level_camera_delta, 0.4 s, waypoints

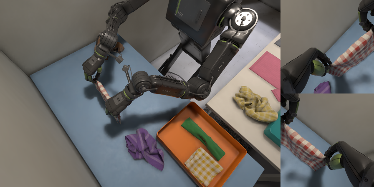R -197 678 431, -9 99 -7, -73 -11 -67, 0, tips 16 42 123, 23 55 125, 7 54 124, -10 43 56, -22 42 51. L -84 672 261, -8 100 -6, 89 10 44, 0, tips 17 -42 123, 24 -54 126, 6 -52 124, -10 -43 56, -22 -42 51. Base. Camera 830, 5 88 46, 100 -5 0

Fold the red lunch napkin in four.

R496492490497488503501t501511496i499492497m499493497r500500500l500500500 L516492504498488503500t500487495i498508497m500504498r500500500l501501500 B500500500
